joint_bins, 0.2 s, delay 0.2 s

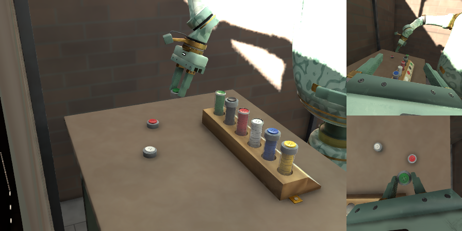R joints 102 49 -117 114 -138 71 55, 499 -229 125, 38 0 -93, 1 -100 0, 37. L joints 4 53 0 117 -68 73 -98, 380 201 269, 14 -99 -7, -99 -13 -10, 110. Torso joints 360. Base. Camera 1031 618 562, -46 -76 -46, -86 51 2

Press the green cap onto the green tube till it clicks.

132 125 130 144 126 138 134 60 128 128 128 128 128 128 128 255 128 128 128 128
